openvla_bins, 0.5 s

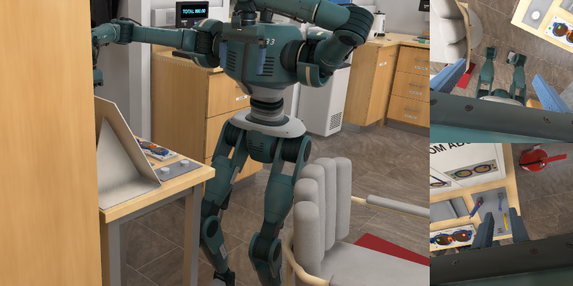R -409 -121 1466, -6 93 36, -75 -28 60, 26. L 75 -220 1312, -5 93 36, -85 -23 48, 110. Base. Camera 564, 5 -93 -36

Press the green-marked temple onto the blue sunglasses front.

129 159 140 128 130 129 60 128 128 128 128 128 128 255 128 128 128
